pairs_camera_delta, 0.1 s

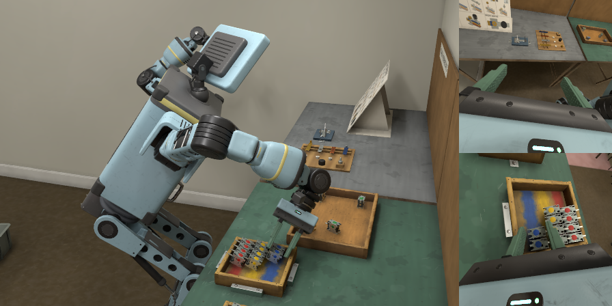R 131 254 1314, -48 86 -18, -88 -47 11, 41. L 8 -394 2227, 71 68 -18, -53 34 -78, 110. Base. Camera 791, -1 -92 -38

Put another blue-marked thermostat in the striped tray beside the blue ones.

R: position x=+14 y=-22 z=+12 rotation rx=+0.5 ry=-3.2 rz=-3.0 | L: position x=+0 y=+0 z=+0 | base forward=+0 left=+0 turn_left=+0.0
